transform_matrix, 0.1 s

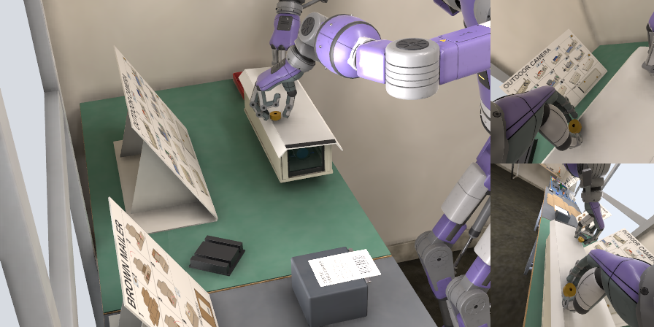R 434 -225 125, -1 0 -100, 52 85 -1, 29, tips 15 24 124, 24 69 125, 6 69 126, -10 40 65. L 525 -35 125, -1 0 -100, -95 31 1, 29, tips 15 -24 124, 24 -69 126, 6 -69 125, -10 -40 65. Base. Camera 900 1457 959, -17 -83 -53, -97 23 -6
right matrix: -0.854 0.520 -0.008 0.434 0.520 0.854 -0.003 -0.225 0.005 -0.007 -1.000 0.125; gripper: 0.029; thumb: 0.015 0.024 0.124; index: 0.024 0.069 0.125; middle: 0.006 0.069 0.126; ring: -0.010 0.040 0.065
left matrix: -0.308 -0.951 -0.009 0.525 -0.951 0.308 -0.001 -0.035 0.003 0.008 -1.000 0.125; gripper: 0.029; thumb: 0.015 -0.024 0.124; index: 0.024 -0.069 0.126; middle: 0.006 -0.069 0.125; ring: -0.010 -0.040 0.065
base: 0.000 0.000 0.000

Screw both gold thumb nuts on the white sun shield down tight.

right matrix: -0.999 0.045 -0.006 0.434 0.045 0.999 -0.004 -0.225 0.006 -0.004 -1.000 0.125; gripper: 0.030; index: 0.024 0.069 0.126
left matrix: 0.186 -0.983 -0.006 0.526 -0.983 -0.186 0.001 -0.035 -0.002 0.005 -1.000 0.125; gripper: 0.030; middle: 0.006 -0.068 0.125
